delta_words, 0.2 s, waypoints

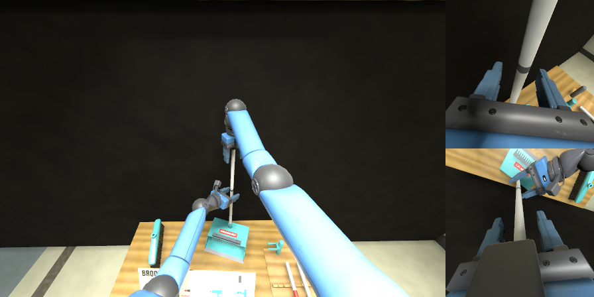R 46 467 610, -1 100 -1, -88 -1 -48, 56. L 49 706 614, 63 38 68, 73 0 -68, 57. Base. Head 0 34. Camera 1075, 0 57 82, 100 0 0

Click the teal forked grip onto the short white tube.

R left 1 up 1 away 1 tipaway 1 L left 3 near 3 open 1 B500500500 E501500
